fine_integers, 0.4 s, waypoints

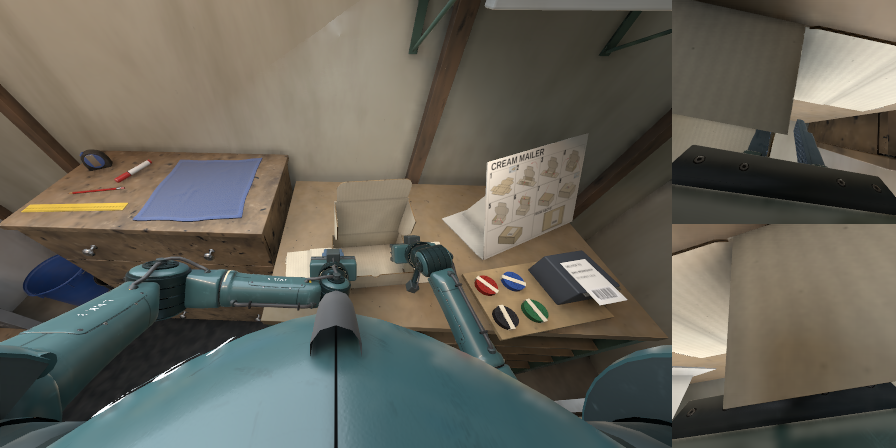R 514 -201 29, 68 6 -73, -8 100 0, 2. L 469 9 63, 83 2 -56, -2 100 1, 30. Base. Head 0 49. Camera 108 0 604, 66 0 -75, 0 -100 0
51449,-20074,2948,-965,23823,436,243,46944,902,6269,-178,21628,220,2991,0,0,0,-1,8503

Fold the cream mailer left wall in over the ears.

50086,-20439,2775,-128,23768,72,12,40961,2448,10434,-796,22727,165,2091,-6,-7,0,0,8496
